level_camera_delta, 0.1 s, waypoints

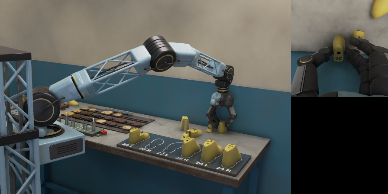R 418 538 1772, 9 98 15, -86 0 51, 24, tips 0 -27 176, 30 34 178, 0 21 179, -30 33 178. Base. Camera 594, 1 23 97, 100 -3 0

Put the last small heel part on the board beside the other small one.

R499491499499500500485t500511497i500500500m500485495r500500500
